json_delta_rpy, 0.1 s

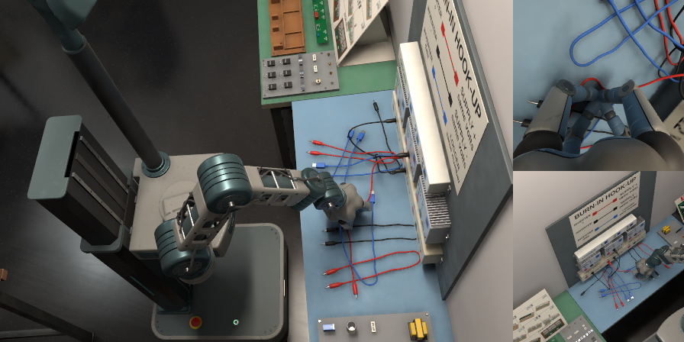R 509 23 25, 28 22 -93, 96 -15 25, 7, tips 0 -14 153, 9 0 151, 0 11 153, -5 0 147. Base. Camera 469 -580 1377, -15 48 -87, 99 3 -16

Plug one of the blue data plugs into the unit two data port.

{"arm": {"position": {"x": 0.1, "y": -0.6, "z": -1.1}, "grip": 0.00, "thumb": {"thumb_x": 0.0, "thumb_y": -3.4, "thumb_z": 3.2}, "index": {"index_x": 3.9, "index_y": 0.0, "index_z": 3.7}, "middle": {"middle_x": 0.0, "middle_y": 4.9, "middle_z": 5.0}, "ring": {"ring_x": -4.2, "ring_y": 0.0, "ring_z": 4.3}}}
